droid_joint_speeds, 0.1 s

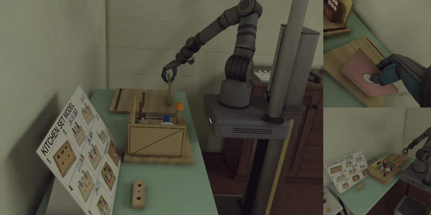R joints -58 -28 -110 130 15 20 -72, 334 -241 110, 0 0 -100, 100 1 0, 8, tips 13 31 104, 18 51 105, 4 51 105. Torso joints 542. Base. Camera 445 1235 621, -5 -91 -41, -100 3 6

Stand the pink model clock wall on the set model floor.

[0.00, 0.00, 0.00, 0.00, 0.00, 0.00, 0.00, 1.00, 0.000, 0.000, 0.000, 0.000, 0.000, 0.000, 0.000, 0.000, 0.000, 0.000, 0.000, 0.000, 0.00]
